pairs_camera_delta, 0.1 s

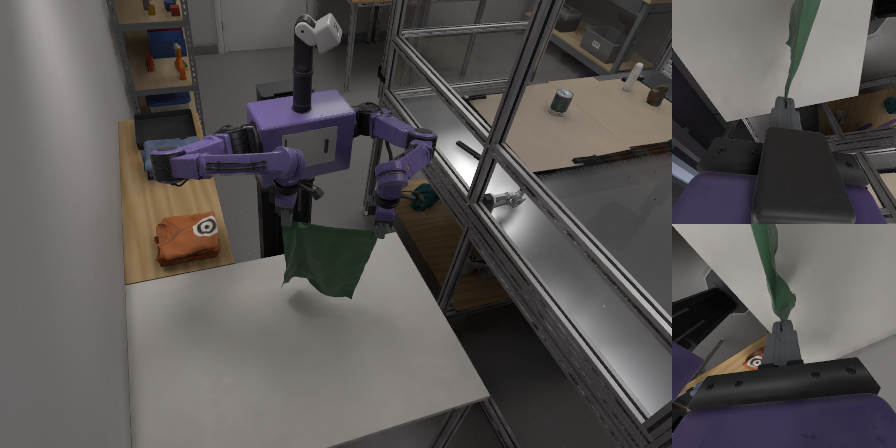R -141 -9 1381, -8 71 70, -10 70 -71, 2. L 126 26 1375, -8 71 70, 10 -69 71, 2. Base. Camera 1329, 7 -71 -70

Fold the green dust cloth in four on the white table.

R: position x=+0 y=+0 z=+0 grip=-2 | L: position x=+0 y=+0 z=+0 grip=-2 | base forward=+0 left=+0 turn_left=+0.0
